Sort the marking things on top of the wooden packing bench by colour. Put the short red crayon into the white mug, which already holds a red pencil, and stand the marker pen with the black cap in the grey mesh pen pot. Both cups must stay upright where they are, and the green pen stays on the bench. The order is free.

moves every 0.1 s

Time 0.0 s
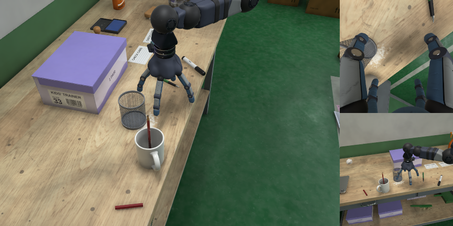C545 R497654424500600500596500470150t500414647i586500647m500586647r414500647e554591460

hold
R501497498500501500500t500504500i496500500m500496500r504500500
R502492495500503500500t500507500i493500500m500493500r507500500
R503483488500510500500t500510500i490500500m500490500r510500500
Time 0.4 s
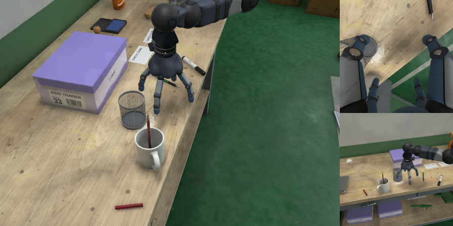C545 R498652423500600500594500467144t500420647i580500647m500580647r420500647e555591459

R505475480500519500500t500510500i490500500m500490500r510500500
R504469470499526500500t500509500i490500500m500490500r510500500
R503464462499530501500t500507500i490500500m500490500r510500500
R501461455498531502500t500505500i489500500m500489500r511500500
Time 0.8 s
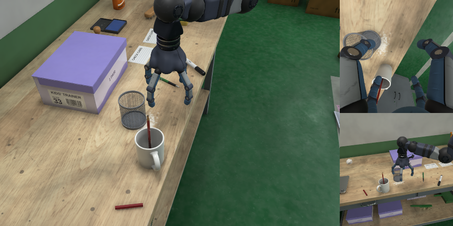C545 R499640412498600499578501438123t500430647i569500647m500569647r431500647e552589454

R500462452496531502500t500505500i489500500m500489500r511500500
R499464450495529501500t500506500i489500500m500489500r511500500
R499465449495528500500t500507500i489500500m500489500r511500500
R500465448496527500500t500508500i489500500m500489500r511500500
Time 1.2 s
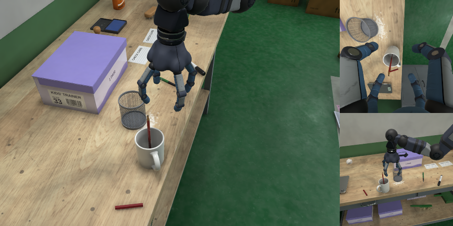C545 R499622388494600494540497408100t500438647i555500647m500555647r445500647e546582440

R501464448496526499500t500508500i489500500m500489500r511500500
R503464448496525499500t500509500i488500500m500488500r512500500
R505463449496525498500t500509500i488500500m500488500r512500500
R508462449497525498500t500509500i488500500m500488500r512500500
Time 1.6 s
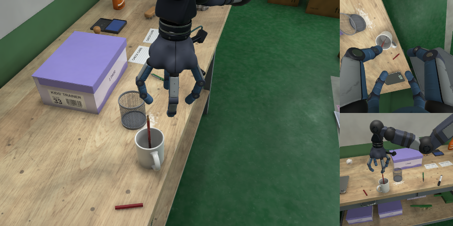C545 R501609368494599492509493401079t500448647i543500647m500543647r457500647e541570424

R509461450497524497500t500509499i488500499m500488499r512500499
R512461452498524497500t500510500i488500500m500488500r512500500
R513459454498524497500t500511500i494500500m500494500r506500500
R515458455498523497500t500511500i495500500m500495500r505500500
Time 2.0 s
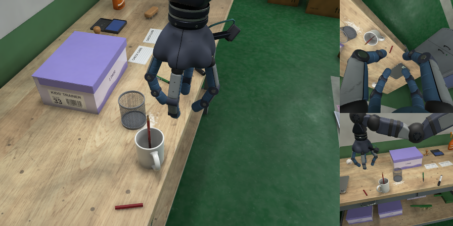C545 R506592348495599491473490404054t500460647i530500647m500530647r470500647e540551408

R516459459497523497500t500511500
R515463465497520498500t500504499i492500498m500492498r508500498
R513469472497517499500t500514494i478500490m500478490r522500490
R509477480497512499500t500502500i501500500m500501500r499500500
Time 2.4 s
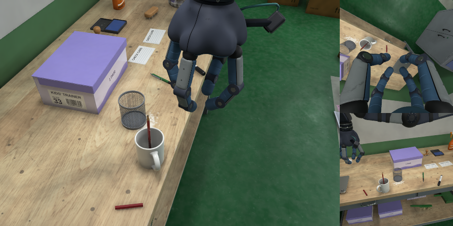C545 R512576332495599490445488417034t500471645i521500644m500521644r479500644e542530398

R506485488498507499500t500504499i497500499m500497499r503500499
R503492495499504499500t500497503i512500505m500512505r488500505
hold
R500500500
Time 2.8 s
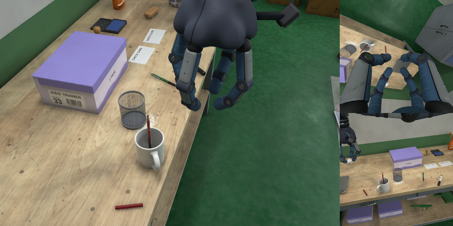C545 R514572329495599488439488422037t500473646i526500646m500526646r474500646e543525396

hold
hold
B500495500
B500483500
R499500500 B499467500
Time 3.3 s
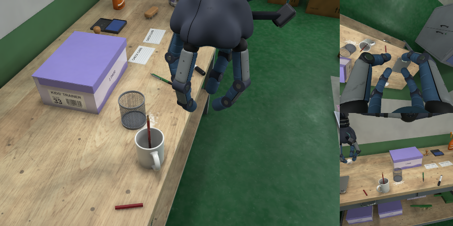C545 R512572330495599488439488421039t500472647i527500647m500527647r473500647e541525397

B499454500
B499447500
B499446500
B499452500
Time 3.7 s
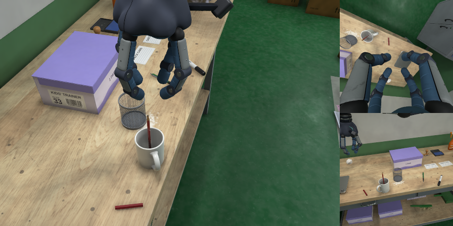C545 R491572336495599488439488422039t500472647i527500647m500527647r473500647e521525404

B499464500
B500480500
hold
hold
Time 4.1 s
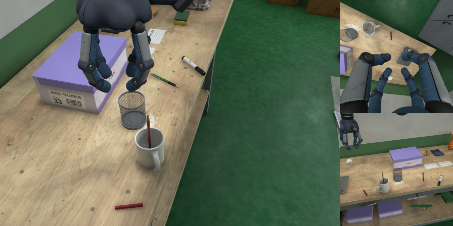C545 R481572340495599488439488422039t500472647i527500647m500527647r473500647e511525407

hold
hold
hold
hold
R500501500
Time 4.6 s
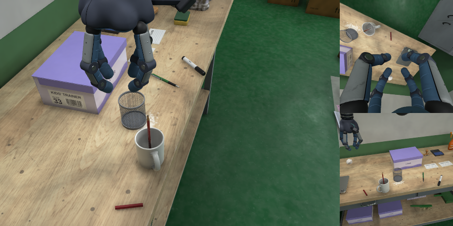C545 R482572340495599488439488421039t500472647i527500647m500527647r473500647e511525407

R500503500e500503500
R500507500e500507500
R500511500e500511500
R500514500e500514500
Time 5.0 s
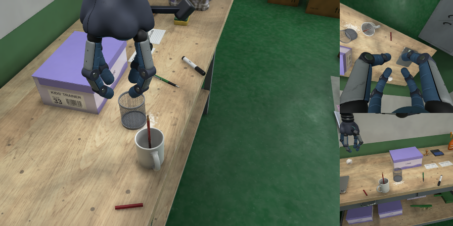C545 R482575340495599488439488421039t500472647i527500647m500527647r473500647e511527407

R500517500e500517500
R500520500e500520500
R500524500e500523500
R500527500e500525500
